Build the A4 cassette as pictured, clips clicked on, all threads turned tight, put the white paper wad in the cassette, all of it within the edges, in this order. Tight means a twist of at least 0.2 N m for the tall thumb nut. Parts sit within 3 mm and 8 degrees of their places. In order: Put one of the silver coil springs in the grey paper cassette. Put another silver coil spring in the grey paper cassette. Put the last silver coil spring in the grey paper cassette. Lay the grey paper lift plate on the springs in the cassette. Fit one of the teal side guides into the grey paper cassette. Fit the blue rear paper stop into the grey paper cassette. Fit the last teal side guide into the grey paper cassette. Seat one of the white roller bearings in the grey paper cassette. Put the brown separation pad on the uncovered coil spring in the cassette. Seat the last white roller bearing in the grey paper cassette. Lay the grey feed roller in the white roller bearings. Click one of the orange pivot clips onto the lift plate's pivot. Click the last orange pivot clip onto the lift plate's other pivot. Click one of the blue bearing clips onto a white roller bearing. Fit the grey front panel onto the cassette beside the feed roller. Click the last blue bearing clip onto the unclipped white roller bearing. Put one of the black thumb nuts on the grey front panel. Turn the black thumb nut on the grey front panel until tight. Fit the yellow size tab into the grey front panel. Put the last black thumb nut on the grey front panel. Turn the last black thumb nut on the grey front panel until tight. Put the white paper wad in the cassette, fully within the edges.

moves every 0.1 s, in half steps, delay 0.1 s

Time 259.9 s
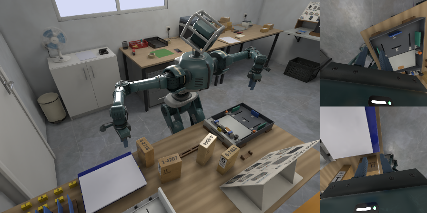C538 R447684406500600500444500583036e437643479 L657675531500600500492500400035e673636603

B475470547
B473468550
B471467553
B470464556
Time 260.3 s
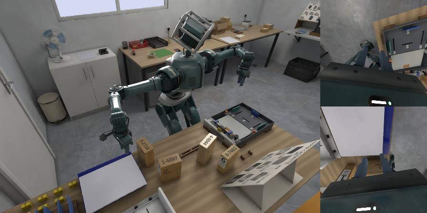C538 R451684394500600500433500574036e431643465 L642675546500600500506500400035e648636619

B469462559
B468461561
B466459563
B465458565
